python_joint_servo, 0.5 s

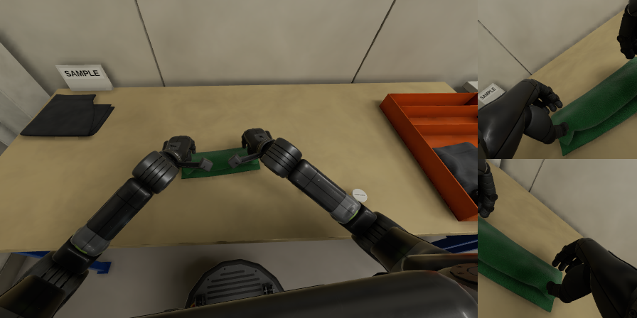R joints 24 26 -40 120 4 -76 45, 474 -98 77, 26 10 -96, 96 8 27, 28, tips 15 25 124, 21 69 125, 4 68 125, -12 69 121, -28 71 110. L joints 27 27 -44 120 3 -76 49, 474 87 77, 27 -10 -96, -96 8 -28, 28, tips 15 -25 124, 21 -68 125, 4 -69 125, -12 -69 121, -27 -70 109. Torso joints 304. Base. Head -8 52. Camera 81 -10 586, 58 -9 -81, -14 -99 0
right.servo_j([0.427, 0.460, -0.693, 2.100, 0.069, -1.322, 0.788])
right.gripper.move(0.028)
right.move_thumb(0.015, 0.025, 0.124)
right.move_index(0.021, 0.069, 0.125)
right.move_middle(0.004, 0.068, 0.125)
right.move_ring(-0.012, 0.069, 0.121)
right.move_little(-0.028, 0.071, 0.110)
left.servo_j([0.475, 0.471, -0.766, 2.091, 0.056, -1.332, 0.859])
left.gripper.move(0.028)
left.move_thumb(0.015, -0.025, 0.124)
left.move_index(0.021, -0.068, 0.125)
left.move_middle(0.004, -0.069, 0.125)
left.move_ring(-0.012, -0.069, 0.121)
left.move_little(-0.027, -0.070, 0.109)
torso.move(0.304)
base.move(0.000, 0.000, 0.000)
head.move(-0.140, 0.909)

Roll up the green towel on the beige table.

right.servo_j([0.593, 0.387, -0.635, 1.940, 0.373, -1.563, 0.706])
right.gripper.move(0.029)
right.move_ring(-0.013, 0.069, 0.121)
left.servo_j([0.633, 0.393, -0.701, 1.931, 0.376, -1.557, 0.767])
left.gripper.move(0.029)
left.move_ring(-0.012, -0.068, 0.121)
